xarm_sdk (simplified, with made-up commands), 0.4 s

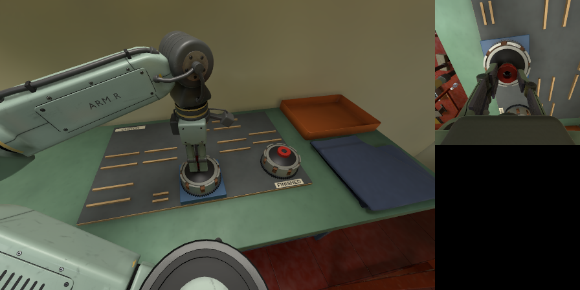R 520 -17 975, 0 0 -100, 99 -12 0, 37. Base. Camera 235 -15 1312, 69 -13 -71, -18 -98 0
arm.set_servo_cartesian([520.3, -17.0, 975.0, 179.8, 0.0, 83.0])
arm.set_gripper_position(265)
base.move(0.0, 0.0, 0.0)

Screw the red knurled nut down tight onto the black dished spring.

arm.set_servo_cartesian([520.1, -16.9, 964.6, 179.9, 0.1, 82.9])
arm.set_gripper_position(197)
base.move(-0.1, 0.0, 0.0)
